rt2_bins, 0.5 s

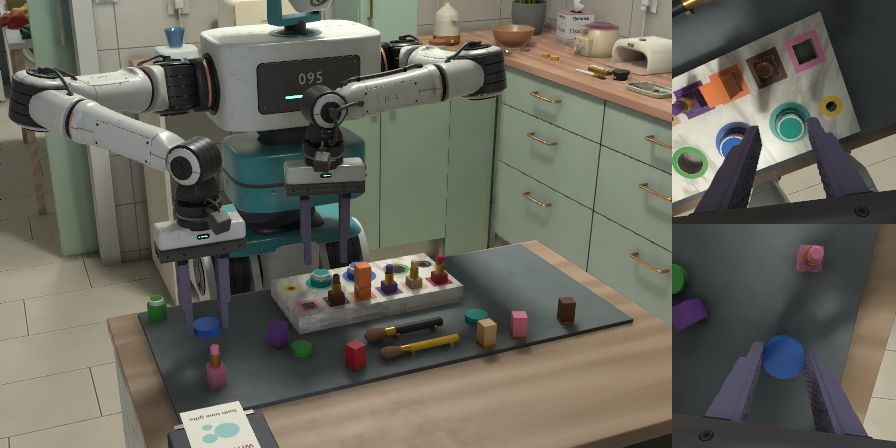R 469 -298 60, 0 0 -100, -1 -100 0, 43. L 379 -65 93, 0 0 -100, -26 -97 0, 49. Base. Camera 1631 -549 698, -86 35 -38, 38 93 -1

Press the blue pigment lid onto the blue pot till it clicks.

0 103 206 155 128 128 128 198 193 175 156 127 127 147 174 128 128 128
